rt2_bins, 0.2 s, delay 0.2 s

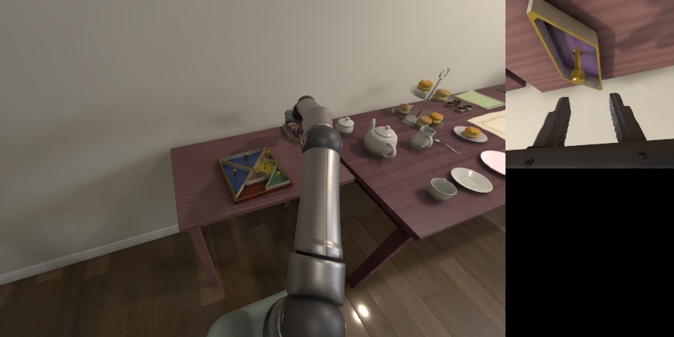R 810 -369 93, 63 -16 -76, 24 97 0, 41. Camera 9 123 669, 67 -23 -70, -33 -94 0

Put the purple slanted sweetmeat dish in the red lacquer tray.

0 129 126 126 128 128 128 159
